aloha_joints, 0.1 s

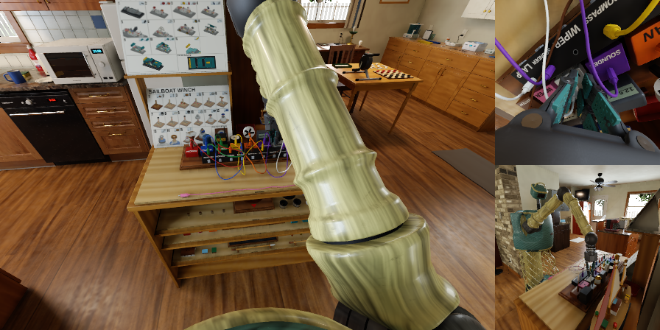R joints 129 4 -31 89 18 -36 36, 792 -580 90, 7 -23 -97, 95 31 0, 11. Torso joints 621. Base. Head -29 39. Camera 125 -43 620, 67 -38 -64, -49 -87 0
[2.258, 0.070, -0.543, 1.545, 0.319, -0.633, 0.633, 0.10, 0.621, 0.000, 0.000, 0.000, -0.514, 0.689]

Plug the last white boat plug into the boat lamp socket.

[2.259, 0.070, -0.543, 1.546, 0.319, -0.633, 0.632, 0.19, 0.621, 0.000, 0.000, 0.000, -0.515, 0.688]
